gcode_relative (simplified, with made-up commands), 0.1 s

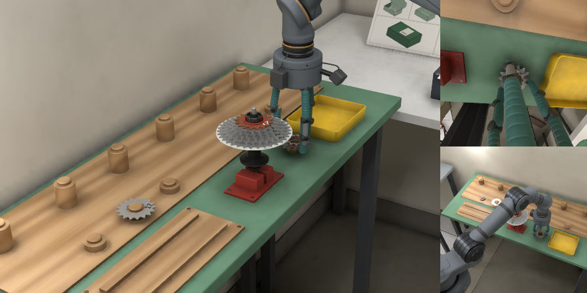R 615 -258 24, 0 0 -100, 78 -63 0, 63. Base. Camera -37 982 775, 50 -72 -48, -83 -55 -3

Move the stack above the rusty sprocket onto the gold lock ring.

G91 G1 X0.0 Y0.0 Z-0.9 A0.0 B0.0 C0.0 S57.9
